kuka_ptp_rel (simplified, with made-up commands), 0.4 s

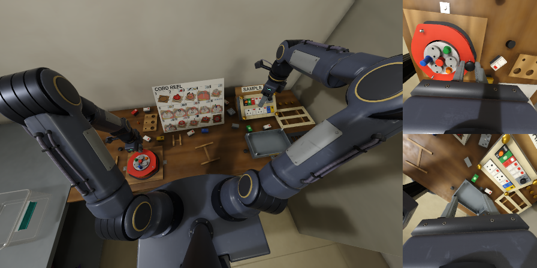R joints 21 16 8 89 -23 71 -52, 442 -378 1115, 0 0 -100, 71 -71 0, 58. L joints -9 40 -28 115 -4 24 81, 399 280 890, 0 0 -100, 100 0 0, 23. Torso joints 592. Base. Camera 39 -11 1589, 49 -8 -87, -16 -99 0

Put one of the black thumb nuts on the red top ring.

L: PTP_REL {A1 0.59, A2 0.96, A3 0.35, A4 -0.11, A5 0.23, A6 -0.92, A7 -0.18}
L: GRIP(11.6)
